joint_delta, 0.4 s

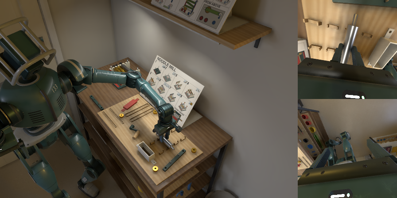R joints 129 70 -90 129 -55 109 -100, 282 -265 1114, -1 0 -100, -26 -97 0, 110. L joints 72 49 -74 71 -102 89 5, 548 359 856, 0 0 -100, -27 -96 0, 27. Torso joints 361. Base. Camera 990 -342 1854, -47 60 -65, 79 61 0

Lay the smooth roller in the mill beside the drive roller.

R500501500501500500500500 L502608515637527529432473 B500500500
